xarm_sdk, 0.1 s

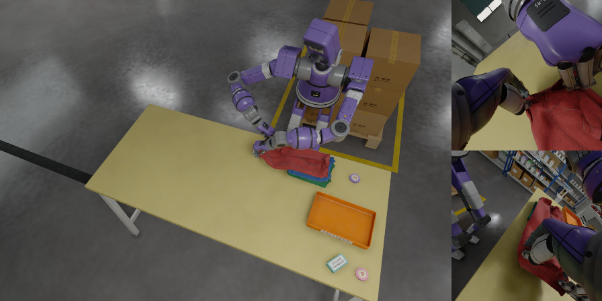R 363 -190 68, 0 -1 -100, 0 100 -1, 0, tips 15 45 121, 19 58 125, 3 55 124, -12 52 122. L 483 -193 68, 0 -1 -100, -1 100 -1, 0, tips 16 -44 122, 20 -59 126, 4 -57 125, -13 -52 122. Base. Camera 1439 72 1432, -53 -27 -80, -39 92 -5
right.set_servo_cartesian([363.3, -190.4, 68.0, -179.3, 0.0, -179.9])
right.set_gripper_position(0)
right.move_thumb(15.4, 45.4, 121.2)
right.move_index(18.8, 57.9, 125.1)
right.move_middle(3.2, 55.2, 124.2)
right.move_ring(-12.3, 52.5, 121.6)
left.set_servo_cartesian([483.0, -192.7, 67.6, -179.5, 0.0, -179.7])
left.set_gripper_position(0)
left.move_thumb(16.0, -44.3, 121.6)
left.move_index(19.8, -58.8, 125.6)
left.move_middle(3.9, -56.5, 124.9)
left.move_ring(-12.9, -52.0, 121.7)
base.move(0.0, 0.0, 0.0)

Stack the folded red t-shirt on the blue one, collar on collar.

right.set_servo_cartesian([363.0, -180.9, 89.0, -178.2, 0.0, -179.9])
right.move_thumb(19.2, 67.7, 109.4)
right.move_index(19.6, 40.3, 118.0)
right.move_middle(4.2, 47.8, 120.5)
right.move_ring(-12.0, 52.7, 121.2)
left.set_servo_cartesian([483.6, -182.8, 88.6, -178.4, 0.0, -179.7])
left.move_thumb(19.0, -66.8, 110.2)
left.move_index(19.7, -39.0, 117.4)
left.move_middle(4.6, -47.6, 120.7)
left.move_ring(-12.9, -51.9, 121.7)
base.move(0.1, -0.2, 0.0)
